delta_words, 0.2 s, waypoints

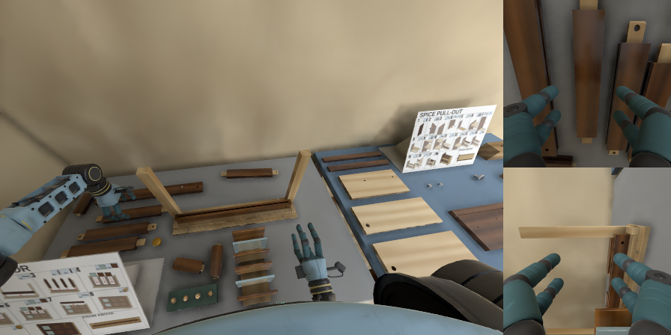R 168 568 190, -15 0 99, 0 100 0, 67, tips 19 -41 131, 19 41 131, -19 42 131, -19 -41 131. L -518 632 315, 0 100 0, 16 0 -99, 72, tips 19 44 131, 19 -44 131, -19 -44 131, -19 44 131. Base. Camera 1467, 0 77 64, 100 0 0

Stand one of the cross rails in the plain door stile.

R right 0 tipaway 0i500500500m500500500r500500500 L down 14 tipaway 0 close 10t500495500i500505500m500504500r500496500 B500500500
